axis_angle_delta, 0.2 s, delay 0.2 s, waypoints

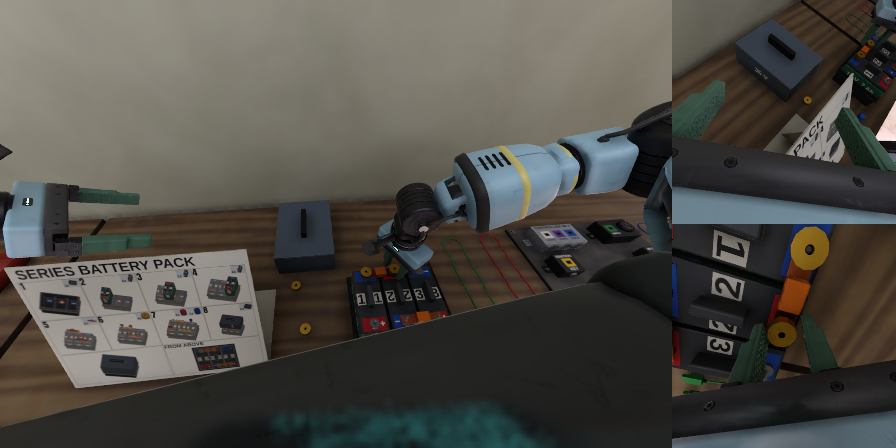R 365 -218 127, 1 0 -100, 92 39 1, 34. L 446 259 335, 36 -74 -57, -90 -43 -1, 110. Base. Camera 121 -17 615, 64 -14 -75, -22 -98 0

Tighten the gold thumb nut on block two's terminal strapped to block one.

right position: 0.0 -0.1 0.0; rotation: -0.11 0.02 0.99 4.5; gripper: 1.7
left position: 0.0 0.0 -0.1; rotation: 0.05 0.99 -0.15 0.1
base: -0.1 0.0 0.0
